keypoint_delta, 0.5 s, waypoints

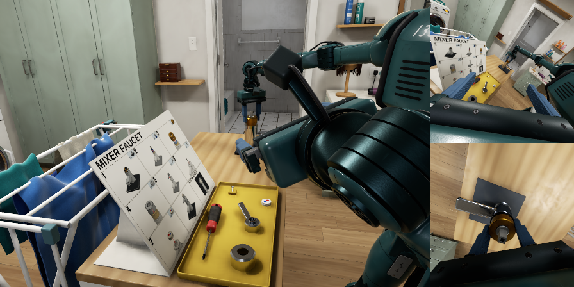R 142 366 1235, 0 100 -2, -94 0 -34, 49. L 87 126 374, -10 19 98, 93 -33 17, 110. Base. Camera 508, -1 36 93, 100 3 0

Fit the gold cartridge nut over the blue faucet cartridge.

R499502500481499438521501562 L500500501 B500500500
